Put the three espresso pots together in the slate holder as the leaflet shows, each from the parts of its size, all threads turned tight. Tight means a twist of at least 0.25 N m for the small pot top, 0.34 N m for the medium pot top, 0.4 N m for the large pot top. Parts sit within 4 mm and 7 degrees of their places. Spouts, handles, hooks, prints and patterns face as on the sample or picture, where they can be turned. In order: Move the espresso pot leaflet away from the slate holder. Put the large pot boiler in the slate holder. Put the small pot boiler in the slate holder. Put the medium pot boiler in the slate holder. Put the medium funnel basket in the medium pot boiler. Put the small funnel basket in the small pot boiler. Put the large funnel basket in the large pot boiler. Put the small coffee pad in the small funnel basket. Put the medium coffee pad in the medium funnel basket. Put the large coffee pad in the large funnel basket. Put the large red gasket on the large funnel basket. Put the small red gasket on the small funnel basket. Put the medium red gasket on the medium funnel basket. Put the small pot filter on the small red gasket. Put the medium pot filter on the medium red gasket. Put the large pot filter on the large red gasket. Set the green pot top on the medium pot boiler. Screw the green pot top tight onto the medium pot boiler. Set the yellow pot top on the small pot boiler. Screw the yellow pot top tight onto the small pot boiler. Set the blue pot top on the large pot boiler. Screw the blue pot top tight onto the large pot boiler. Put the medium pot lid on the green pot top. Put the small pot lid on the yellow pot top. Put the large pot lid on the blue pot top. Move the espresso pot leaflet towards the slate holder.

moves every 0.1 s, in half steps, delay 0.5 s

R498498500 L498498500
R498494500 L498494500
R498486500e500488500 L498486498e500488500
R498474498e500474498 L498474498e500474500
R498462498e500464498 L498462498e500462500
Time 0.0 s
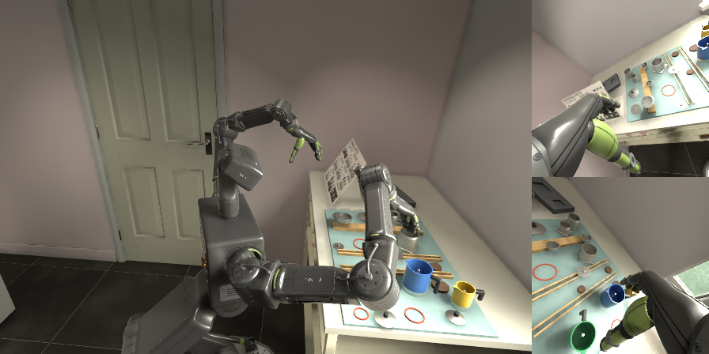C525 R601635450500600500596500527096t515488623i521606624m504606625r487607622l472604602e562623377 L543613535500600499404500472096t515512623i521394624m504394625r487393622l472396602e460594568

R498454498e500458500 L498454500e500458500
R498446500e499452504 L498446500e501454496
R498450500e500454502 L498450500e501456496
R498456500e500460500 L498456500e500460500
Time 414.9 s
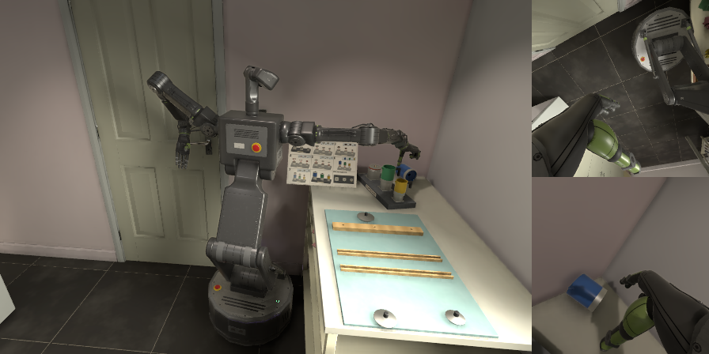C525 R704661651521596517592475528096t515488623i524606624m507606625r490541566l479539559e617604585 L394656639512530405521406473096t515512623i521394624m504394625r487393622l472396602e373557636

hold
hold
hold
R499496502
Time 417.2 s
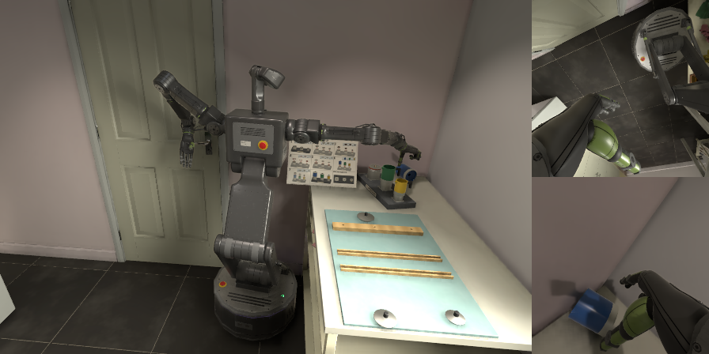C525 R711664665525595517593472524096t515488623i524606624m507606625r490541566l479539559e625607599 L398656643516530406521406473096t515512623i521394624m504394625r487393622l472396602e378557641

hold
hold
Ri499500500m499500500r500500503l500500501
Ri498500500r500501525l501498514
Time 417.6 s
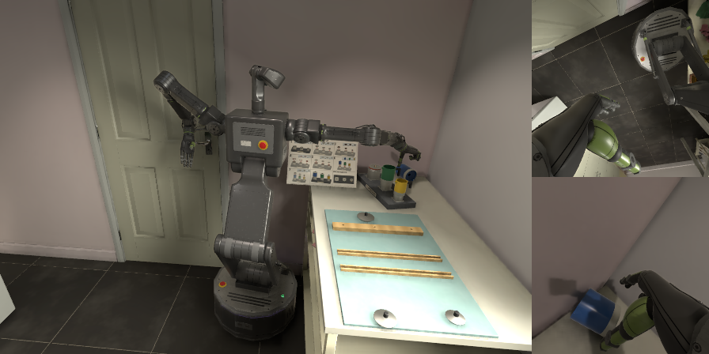C525 R712666667524596517593472524096t515488623i524606624m507606625r490541566l479539559e625607600 L400656645516530406522406474096t515512623i521394624m504394625r487393622l472396602e378557641

Rm498500500r497526551l499510538
Rr496559550l494542546
Ri499500500r497558528l492562528
Rr501540504l495550505
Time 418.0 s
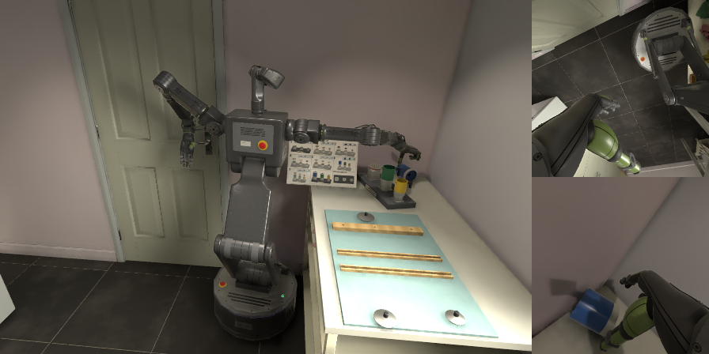C525 R711665667524596517593472524096t515488623i523606624m506606625r490540566l479539560e625607600 L399656644516530406522406474096t515512623i521394624m504394625r487393622l472396602e378557641

Rr501517498l499525494
Rl500510495
R499504502
R503518504502502501500
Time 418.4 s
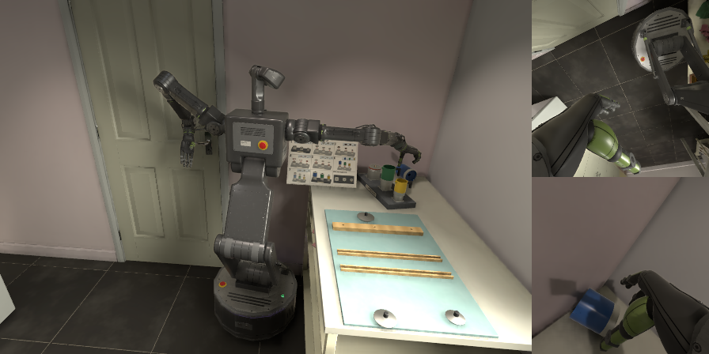C525 R712665667524596517593472524096t515488623i521606624m504606625r486590624l474577610e625607600 L399656644516530406522406474096t515512623i521394624m504394625r487393622l472396602e378557641

R504530505504502502500
R505534507505502503500
R505534507505502503500
R503530506504500502500
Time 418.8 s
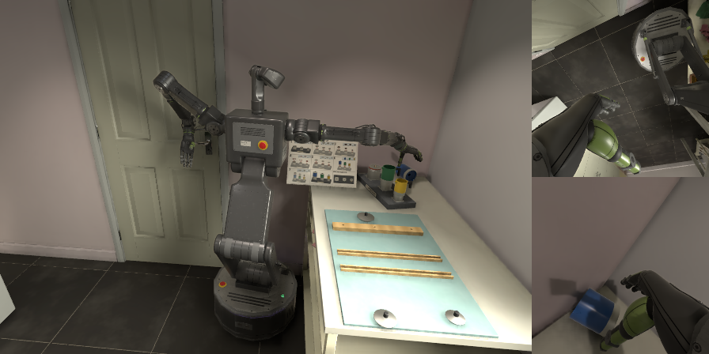C525 R712666667524596517593472524096t515488623i521606624m504606625r487607622l472602603e625608600 L399656644516530406522406474096t515512623i521394624m504394625r487393622l472396602e378557641

R504524505502500501500
R504520505
R502520505
R502520505
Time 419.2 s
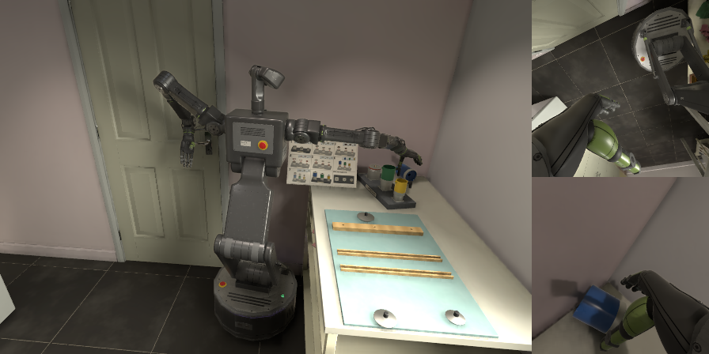C525 R713673668522595520594473522096t515488623i521606624m504606625r487607622l472603603e625613603 L399656644516530406522406474096t515512623i521394624m504394625r487393622l472396602e378557641

R503520506t500503501i500498501m500498501r500497500l499500500
R504518505t500513503i500493502m500495501
R503520506t500509501i500490501m500489500r500490500l500491504
R504518505t500512500i500487500m500489499r500489500l501490505
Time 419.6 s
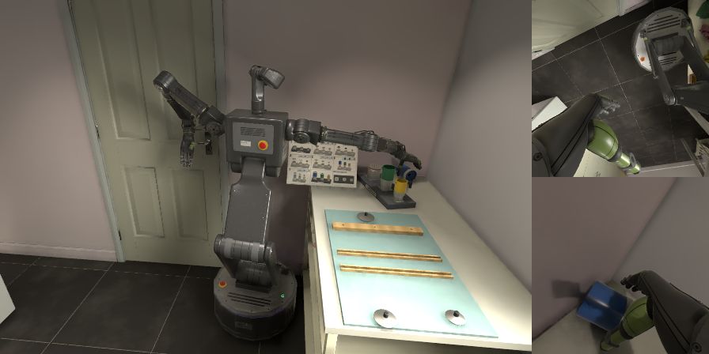C525 R714679669522595521594474522096t515488623i521606624m504606625r487607622l472603603e625617606 L399656644516530406522406474096t515512623i521394624m504394625r487393622l472396602e378557641

R503512504t500508499i500490500m500489500r500489500l500488504
R499504502t500509499m500489500r500489500l500495501
Rt500507501i500496501m500498500r500495500l500501500
Rt501525500i500487501m500496500
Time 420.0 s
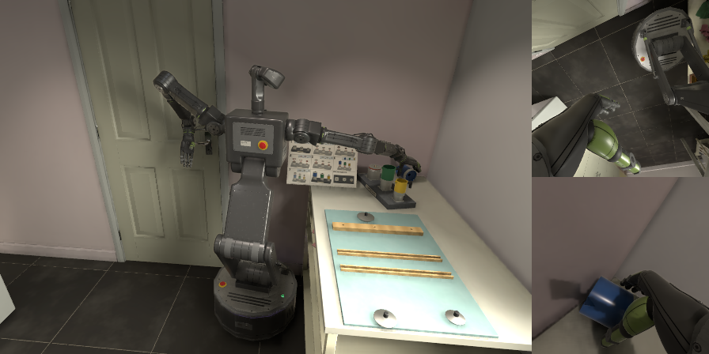C525 R715684670522595521594474522087t515498625i521599626m504600626r487602622l472599605e625622610 L399656644516530406522406474096t515512623i521394624m504394625r487393622l472396602e378557641

Rt501542494i500479499m500492499r501496500
Rt501544493i499477499m500490499
Rt501544491i499474498m500487499r501494500l500497501
Rm500486499r500494500
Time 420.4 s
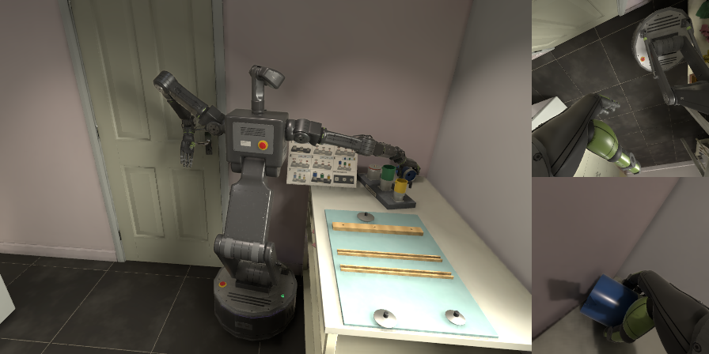C525 R716686671522595521594474522073t516503624i521591626m504591625r487590622l472589609e625624611 L399656644516530406522406474096t515512623i521394624m504394625r487393622l472396602e378557641

hold
hold
hold
hold
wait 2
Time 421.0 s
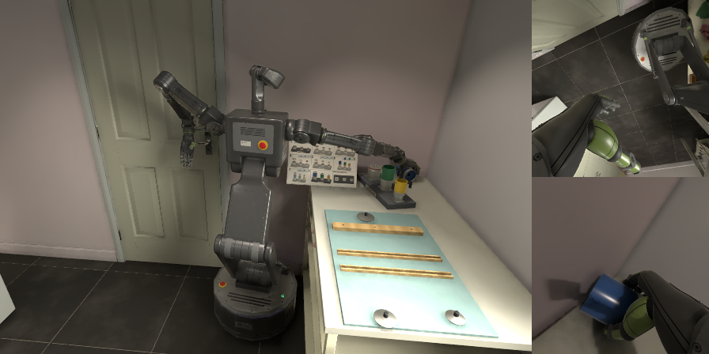C525 R716686671522595521594474522070t516506625i520591626m504591625r487591622l472588610e625624611 L399656644516530406522406474096t515512623i521394624m504394625r487393622l472396602e378557641

R499494497
R498490495
R498482490
R497474489t500543491i500474498
R496466491
R496464491
R497474494
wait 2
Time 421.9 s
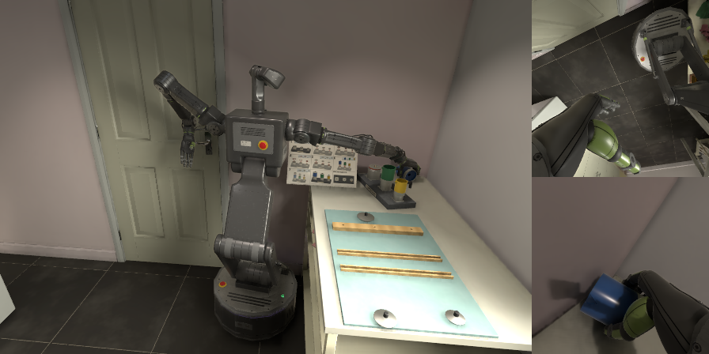C525 R716685669522595521594474522070t516506625i520591626m504591625r487591622l472588610e625621609 L399656644515530406522406474096t515512623i521394624m504394625r487393622l472396602e378557641

R498494499
R496492498
R493478496
R489460494
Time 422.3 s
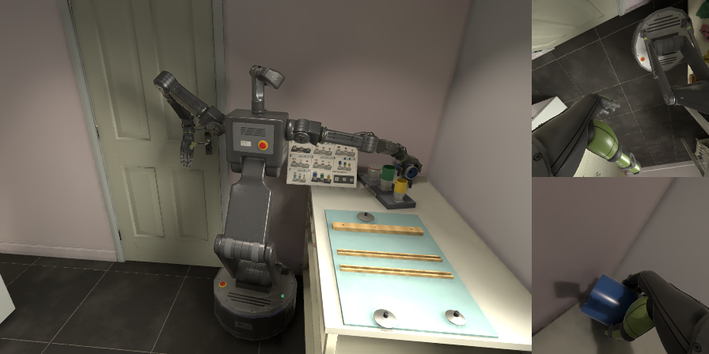C525 R716680668522595521594474522070t515506625i521590626m504591625r487591622l472588610e625618607 L399656644516530406522406474096t515512623i521394624m504394625r487393622l472396602e378557641

R488442494
R485434490
R485430490
R482430491
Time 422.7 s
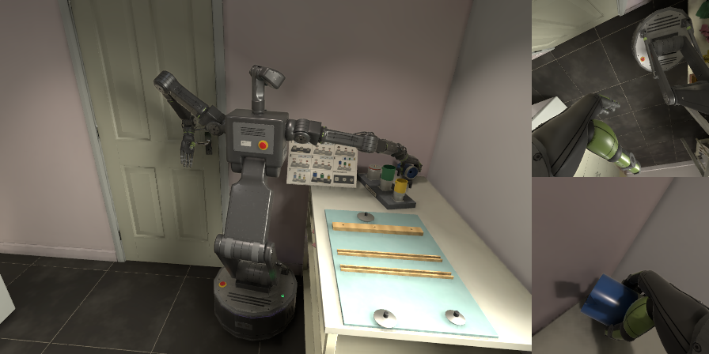C525 R715680668522595521594474522070t515506625i521590626m504591625r487591622l472588610e625617606 L399656644516530406522406474096t515512623i521394624m504394625r487393622l472396602e378557641

R482430491
R479432489
R472436485
R462440482
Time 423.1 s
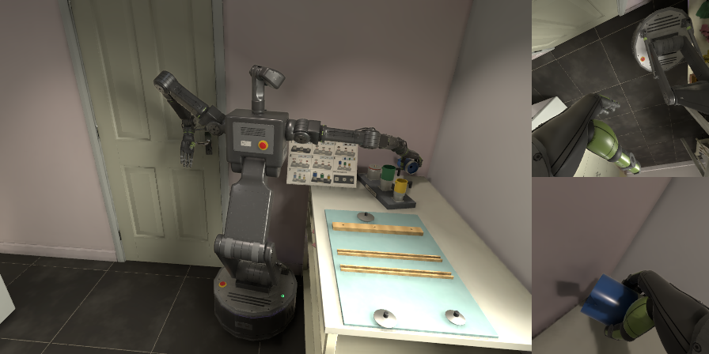C525 R713668666522595521594474522070t515506625i521590626m504591625r487591622l472588610e625608600 L399656644516530406522406474096t515512623i521394624m504394625r487393622l472396602e378557641

R450444479
R440450473e470442453
R432456469
R432466469
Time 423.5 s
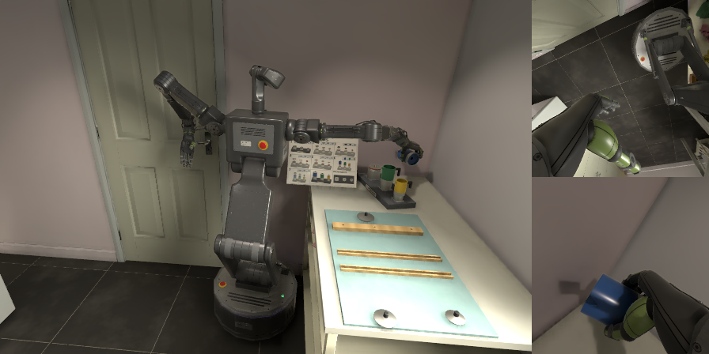C525 R709654664522595521594474521070t515506625i521590626m504591625r487591622l472588610e623597594 L399656644516530406522406474096t515512623i521394624m504394625r487393622l472396602e378557641

R447476477
R463484485
R480490494
hold
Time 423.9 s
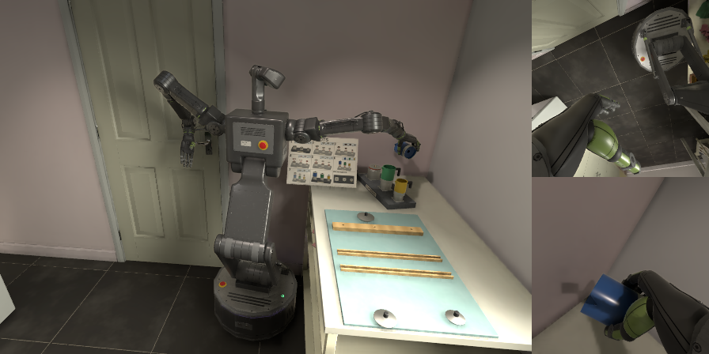C525 R698644658522595521594473521070t515506625i521590626m504591625r487591622l472588610e617584584 L399656644515530406522406474096t515512623i521394624m504394625r487393622l472396602e378557641

hold
hold
B500500499
B495500493
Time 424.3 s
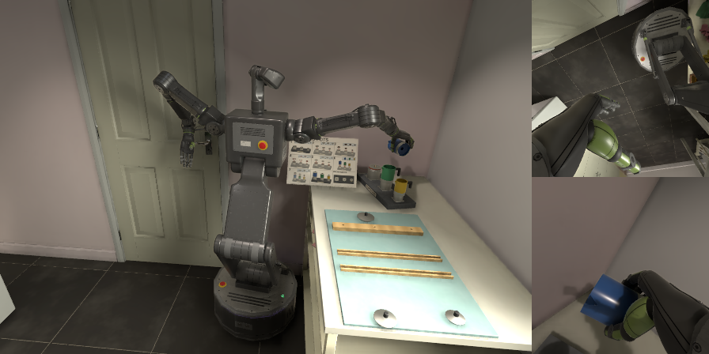C525 R688640654522595521594473521070t515506625i521590626m504591625r487591622l472588610e612578579 L399656644516530406522406474096t515512623i521394624m504394625r487393622l472396602e378557641

B485501481
B474502467
B464503455
B456504445
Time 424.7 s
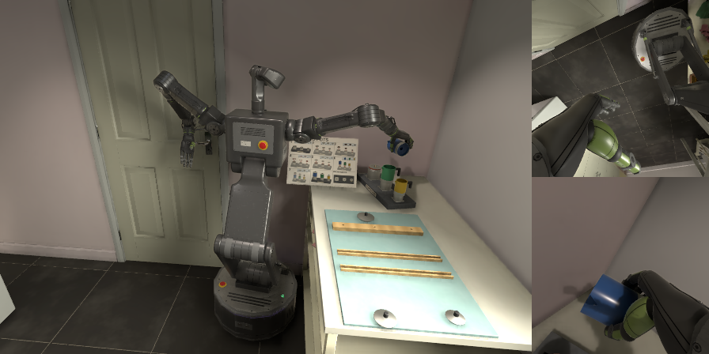C525 R688640654522595521594474521070t515506625i521590626m504591625r487591622l472588610e612578579 L399656644516530406522406474096t515512623i521394624m504394625r487393622l472396602e378557641

B450505438
B447506432
B445506429
B445506430
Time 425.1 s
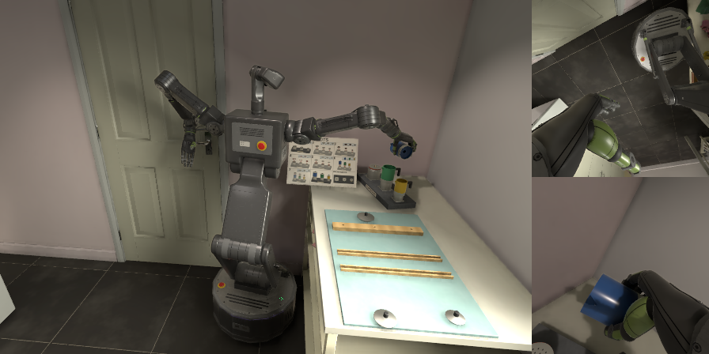C525 R688640633523596519596474515070t515506625i521590626m504591625r487591622l472588610e604578558 L400656645509529405520406473096t515512623i521394624m504394625r487393622l472396602e378557641

B448506433
B452505439
B458504447
B466503457
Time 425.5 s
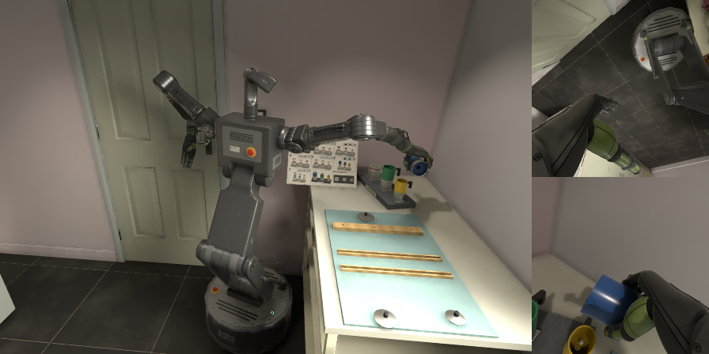C525 R679640571527595515596474495070t515506625i521590626m504591625r487591622l472588610e582578514 L398656639490530405514406469096t515512623i521394624m504394625r487393622l472396602e377557643

B476502468
B487501482
hold
hold
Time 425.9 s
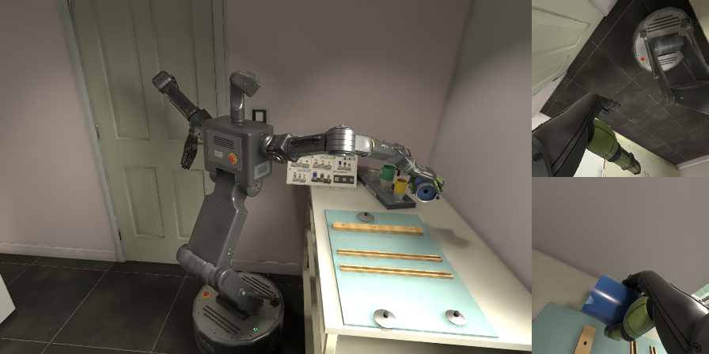C525 R658639514529595509594474476070t515506625i521590626m504591625r487591622l472588610e553578479 L396656636471530409507406467096t515512623i521394624m504394625r487393622l472396602e376557644

hold
hold
hold
hold
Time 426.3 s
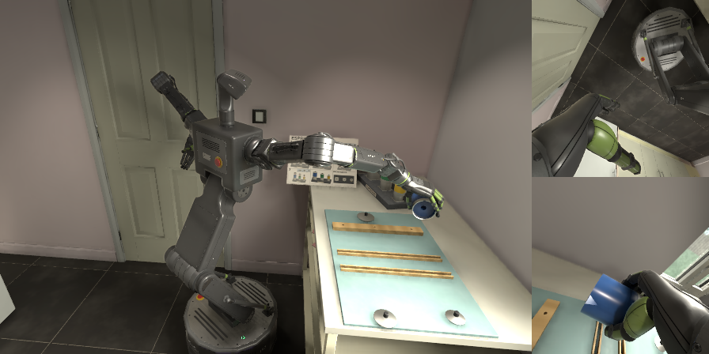C525 R646639492530595507591474469070t515506625i521590626m504591625r487591622l472588610e543579469 L395656635464530412504406466096t515512623i521394624m504394625r487393622l472396602e376558645

hold
hold
hold
R501504518500498500500
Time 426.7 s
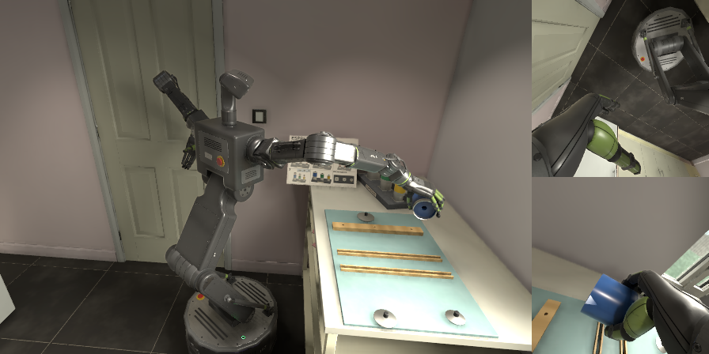C525 R647640493529595506591474469070t515506625i521590626m504591625r487591622l472588610e543578469 L396656636464530412505406466096t515512623i521394624m504394625r487393622l472396602e376557644

R502512534500494500500
R506524556500490500500
R507530572500488500500
R508536582500486500500
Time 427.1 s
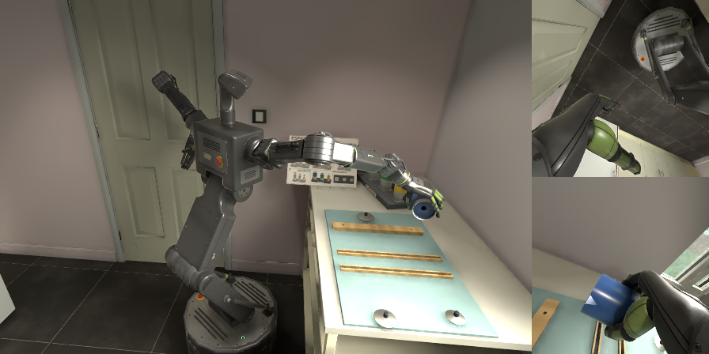C525 R647640493530595507591474469070t515506625i521590626m504591625r487591622l472588610e542578469 L395656636464530412505406466096t515512623i521394624m504394625r487393622l472396602e376557644

R510536582500486500500
R510538582500486500500
R510538582500486498500
R508538582500486498500
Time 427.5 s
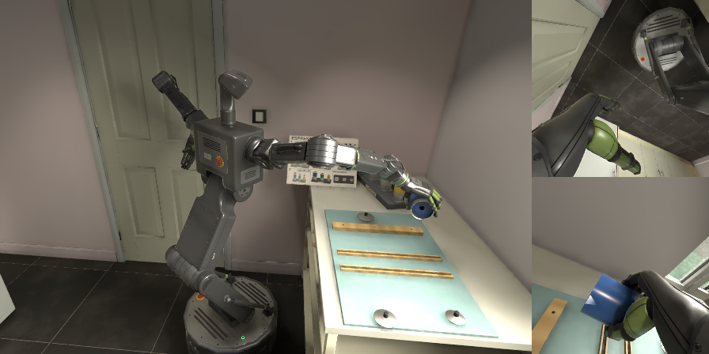C525 R648644501529595508593474474070t515506625i521590626m504591625r487591622l472588610e548584470 L395656636464530412505406466096t515512623i521394624m504394625r487393622l472396602e376557644

R508536580500486500500
R507534570500488500500t503543491i500476498
R506532558500492498500
R503532546
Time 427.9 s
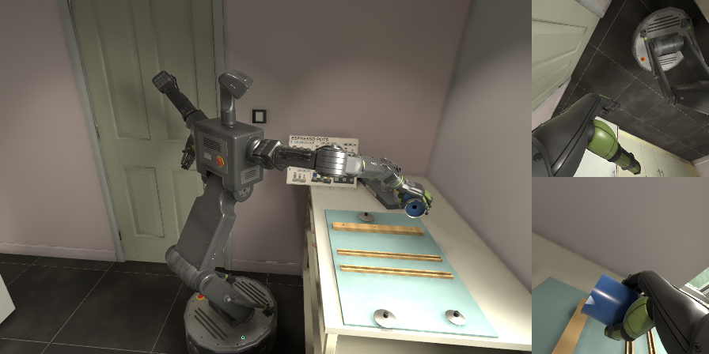C525 R651654519527596511595475484070t515506625i521590626m504591625r487591622l472588610e557594474 L396656636464530412505406466096t515512623i521394624m504394625r487393622l472396602e376557644

R503530540
R503528536
R500528534502498500500
R502526528
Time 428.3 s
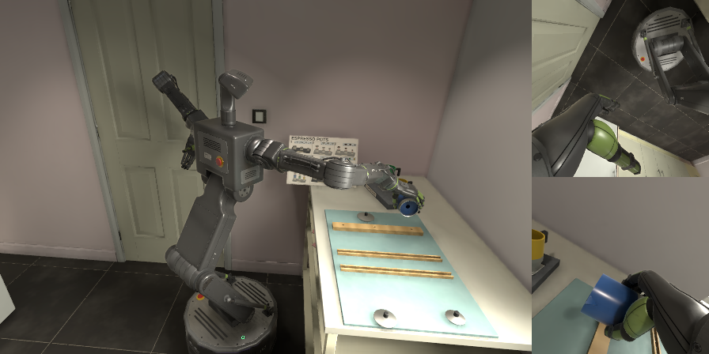C525 R653663536526596513596475493070t515506625i521590626m504591625r487591622l472588610e564606479 L396656636464530412505406466096t515512623i521394624m504394625r487393622l472396602e376557644

R500520522
R499508512
hold
hold
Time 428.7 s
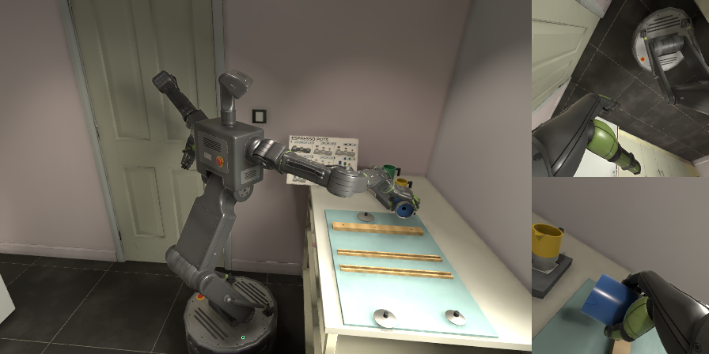C525 R654671544526595514596474494070t516506625i521590626m504591625r487591622l472588610e568614484 L396656636464530412505406466096t515512623i521394624m504394625r487393622l472396602e376557644

hold
hold
hold
hold
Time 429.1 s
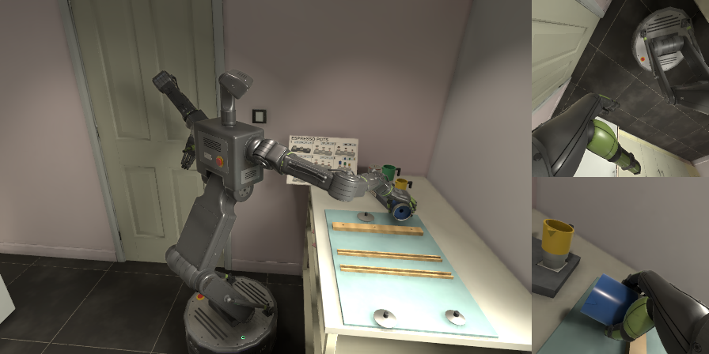C525 R655676548526595515597474495070t516506625i521590626m504591625r487591622l472588610e569618487 L396656636464530412505406466096t515512623i521394624m504394625r487393622l472396602e376557644

hold
R496502498
R496512498
R496520500
R498520502
R498518500
R498518500t501533495i499481499m501490499r500495500
Rt500511500i500494500m500497500r500498500
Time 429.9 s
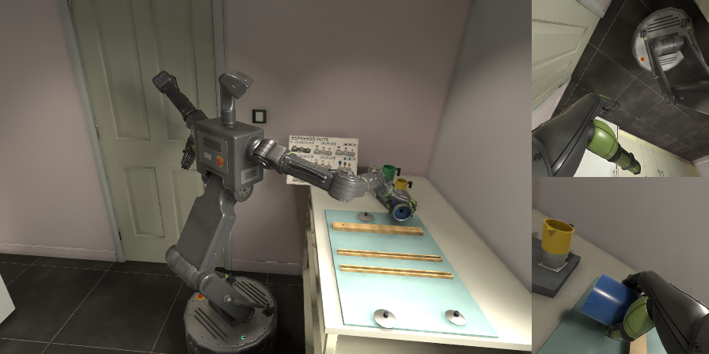C525 R655677548526595514596474495070t516506625i521590626m504591625r487591622l472588610e569618487 L396656636464530412505406466096t515512623i521394624m504394625r487393622l472396602e376557644

R496498500t500499500i500501500m500501500r500501500l500501500
Rt500497500i500503500m500503500r500504500l500503499
Rt500496500i500505500m500505500r500506500l500505498
R498498500t500484498i500512499m500515500r500512500l500511495
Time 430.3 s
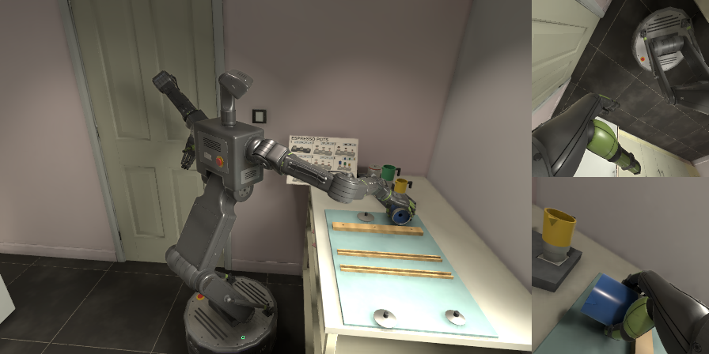C525 R655682548526595515597474495070t516506625i521590626m504591625r487591622l472588610e569620488 L396656636464530412505406466096t515512623i521394624m504394625r487393622l472396602e376557644

Ri500510500m500513500
Rt500490498i500506499r500508500
Ri500502500l499507497
Ri500502499l499506497
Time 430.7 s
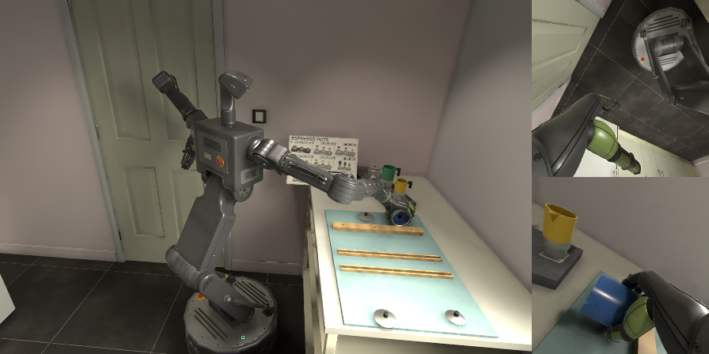C525 R655683548527595515596474495076t516502625i521593625m504593625r487593622l472590609e569620488 L395656636464530412505406466096t515512623i521394624m504394625r487393622l472396602e376557644

Rt500501500l499507496
hold
hold
hold
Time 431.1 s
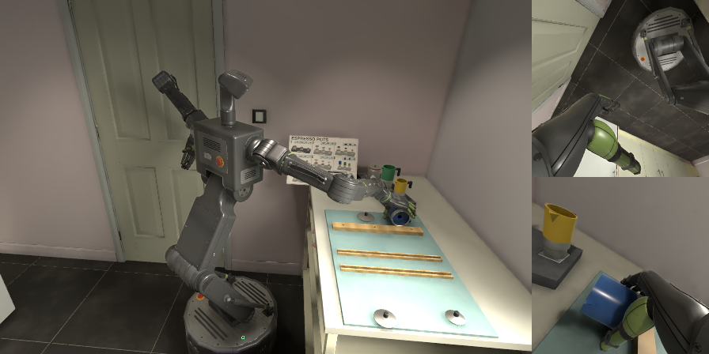C525 R655683548526595515596474495096t516487623i521602625m504607625r487606622l473597606e569620488 L395656636464530412505406466096t515512623i521394624m504394625r487393622l472396602e376557644

hold
hold
hold
hold
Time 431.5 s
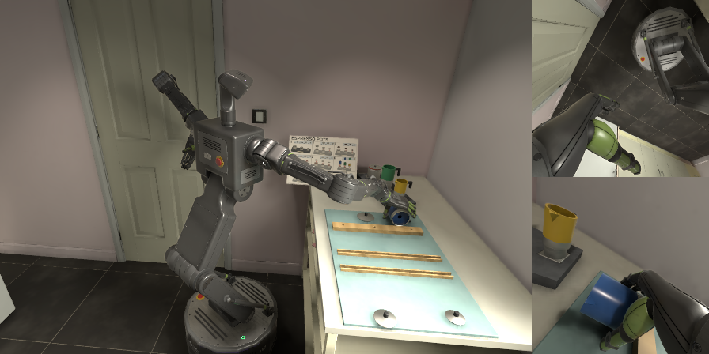C525 R654683548526595515596474495096t516488623i521606624m504607625r487606622l473601604e569620488 L395656636464530412505406466096t515512623i521394624m504394625r487393622l472396602e376557644

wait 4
R500496500496500500500
R498488502486502505500
R496480502476504508500
R494476504473502510500
R497476508471502510500
R499478514471504510500
R501480518471504510500
R504486524471504510500
R504490526471504510500
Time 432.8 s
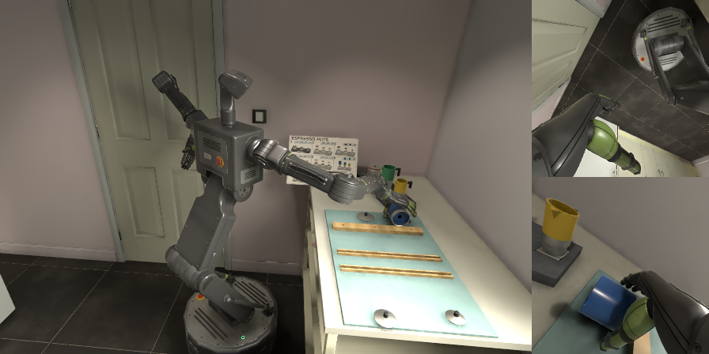C525 R654681548523597502597478496096t516488623i521606624m504607625r487606622l473601604e571622491 L395656636464530412505406466096t515512623i521394624m504394625r487393622l472396602e376557644

R504492526473504510500
R506492526473506510500
R506492526471504510500
R506492528471504510500
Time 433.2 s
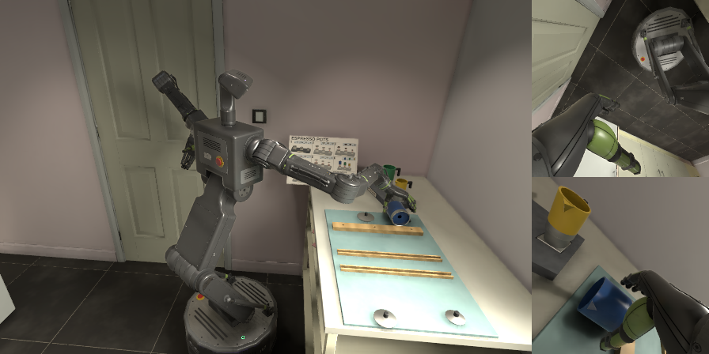C525 R654676550514597480599485498096t516488623i521606624m504607625r487606622l473602604e576627502 L395656636464530412505406466096t515512623i521394624m504394625r487393622l472396602e376557644

R504494526471504510500
R504494522473504510500
R501496512484502505500
hold
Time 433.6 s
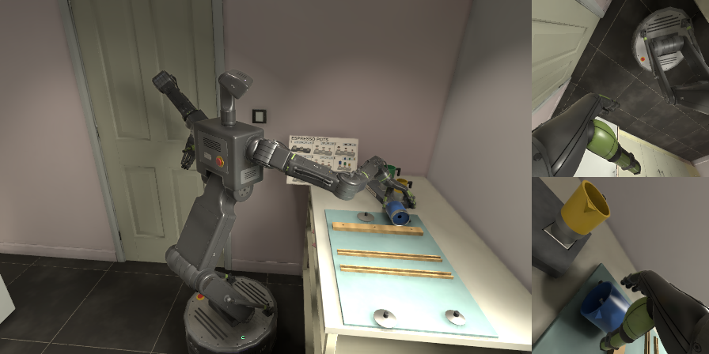C525 R655675555505591460600493496096t516488623i521606624m504607625r487606622l473602604e580630518 L395656636464530412505406466096t515512623i521394624m504394625r487393622l472396602e376557644

hold
R500498496500500500500
hold
hold
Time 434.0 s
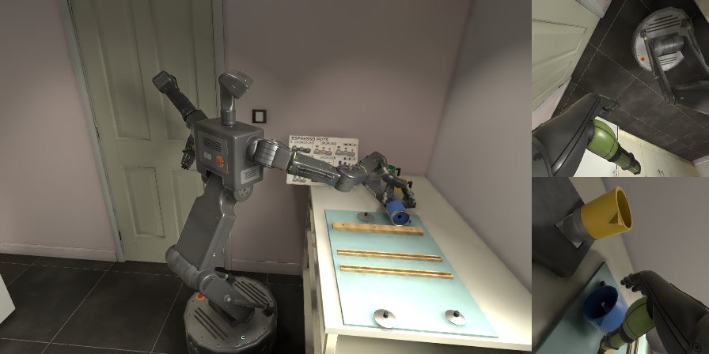C525 R656673560496581442600500494096t516488623i521606624m504607625r487606622l473602604e582629533 L395656636464530412505406467096t515512623i521394624m504394625r487393622l472396602e376557644

hold
hold
hold
R498498496
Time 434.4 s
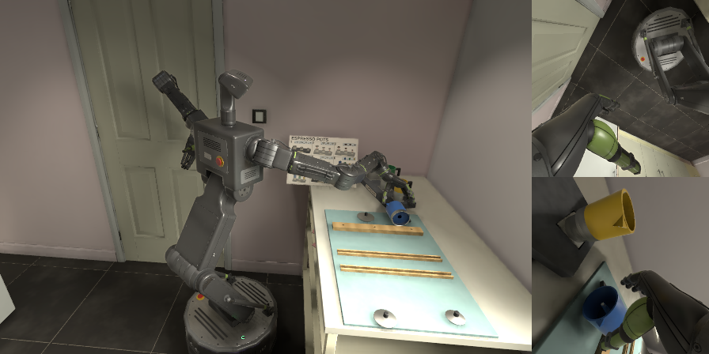C525 R656673560496581441600500494096t516488623i521606624m504607625r487606622l473602603e582629533 L395656636464530412505406466096t515512623i521394624m504394625r487393622l472396602e376557644

hold
hold
hold
hold
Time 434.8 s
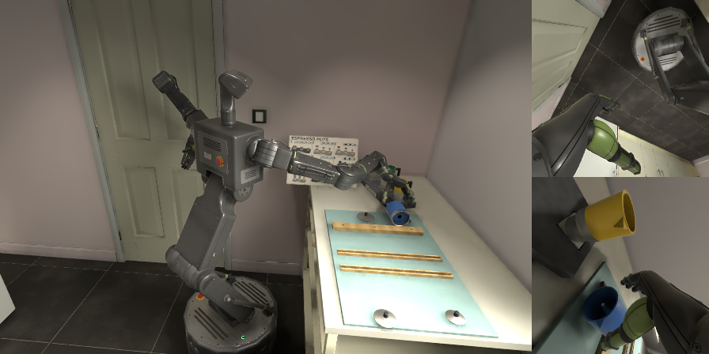C525 R656673560496581441600500494096t516488623i521606624m504607625r487606622l472602603e582629533 L395656636464530412505406467096t515512623i521394624m504394625r487393622l472396602e376557644

hold
Ri501500500r500493501l500501500
Ri502500500m501500500r501465497l501481506
R500498498i502500500m502500500r502438471l505450498
Rr502447451l507439471
Rr502474451l505460452
Rr501495473
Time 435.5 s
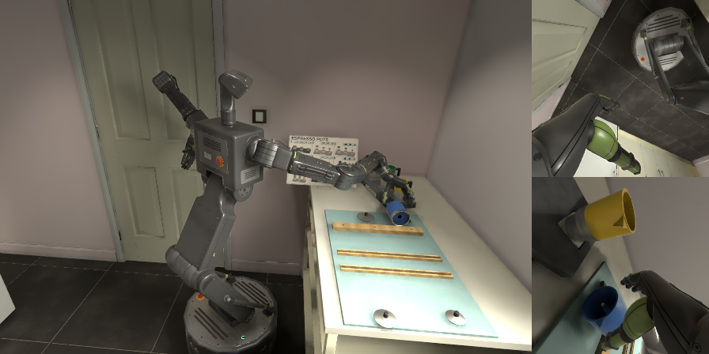C525 R656673560496581441600500494096t516488623i521605624m504607625r487605622l472603603e582629532 L395656636464530412505406467096t515512623i521394624m504394625r487393622l472396602e376557644

Rl500500485
Rr500500498l500501496
Rr500500498l500501497
Rl501500498
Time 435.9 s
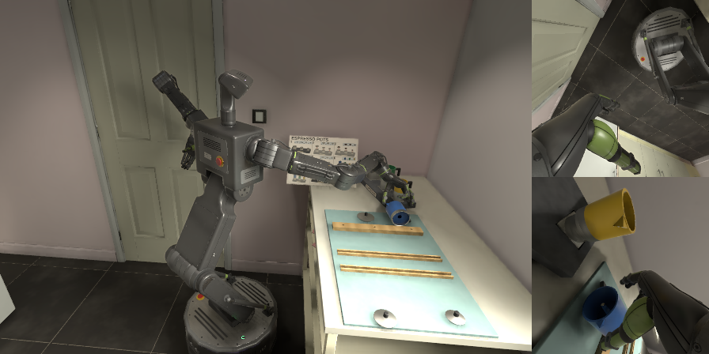C525 R656673560496581441600500494096t516488623i523605624m506607625r489540576l479538578e582629533 L395656636464530412505406467096t515512623i521394624m504394625r487393622l472396602e376557644

Rr500500499l500500499
R498502496
R497508490
R497514484
R497518482
R497520482t499502501i501498501m500497500
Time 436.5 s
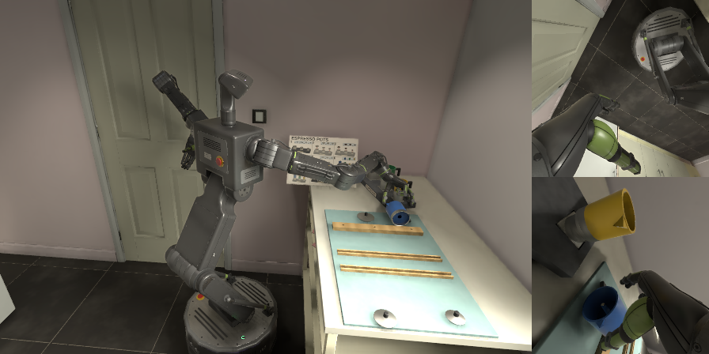C525 R656673560496581441600500494096t516488623i523605624m506607625r490540566l479539560e582629533 L395656636464530412505406467096t515512623i521394624m504394625r487393622l472396602e376557644

R497520482
R497518484t500516501i500485501m500490500
R495516484t500515501m500488500
R495512486t500511500i500489500m500488500
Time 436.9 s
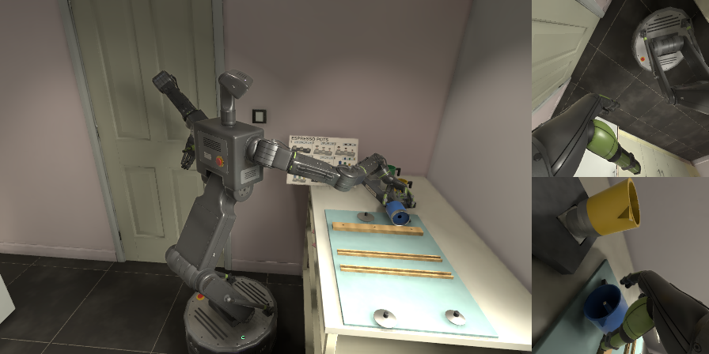C525 R655677557496581441600500494096t516488623i523605624m506607625r490540566l478539560e581631530 L395656636464530412505406467096t515512623i521394624m504394625r487393622l472396602e376557644

Rt500505500i500501500m500488500
Rt500506500i500496500m500498500
Rt501524499i499487500m500492499r500501498l501501498
Rt502541494i499479499m500484498r500500497
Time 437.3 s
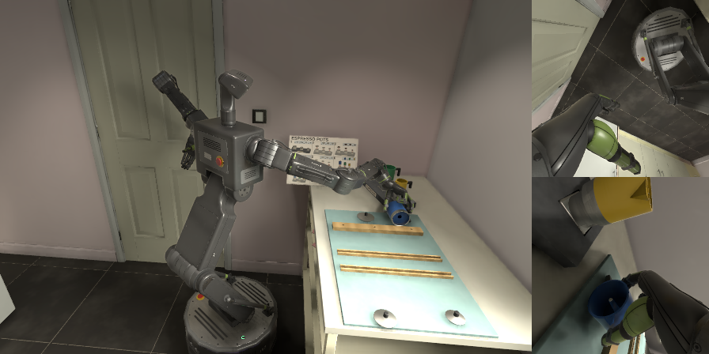C525 R655681554496581441600500494078t515501625i523592626m506597625r490540566l478539560e580632527 L395656636464530412505406466096t515512623i521394624m504394625r487393622l472396602e376557644

Rt503546491i498477499m500480497r500500497l501501497
Rt503547489i498475498m500477496r500500497
Ri498474498r500500497l500500498
Rr500500497l500500498
Rt504545490m499477496r500500497l500500498
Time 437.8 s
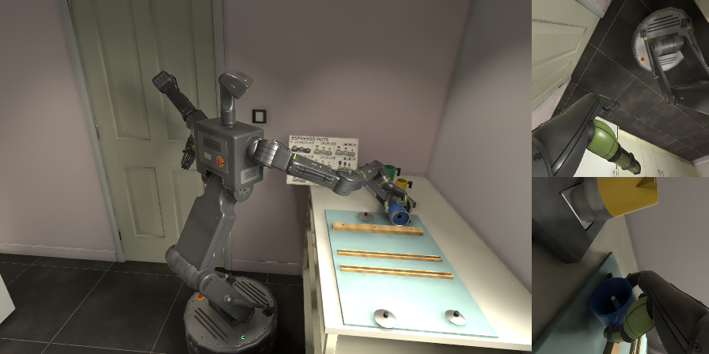C525 R655682553496581441600500494071t515505624i524590625m506591625r490540565l479539559e580633527 L395656636464530412505406467096t515512623i521394624m504394625r487393622l472396602e376557644

Rt503542491i498476498m499479496r500501497l500501498
Rt502536494i498479499m499483498r500501497l500501498
R500496498t502531496i498482500m500485499l500501498
R500492498t502527497i498484500m500487499r500501498l500501498e504490500
R498486498t501526497i499485500l500501498
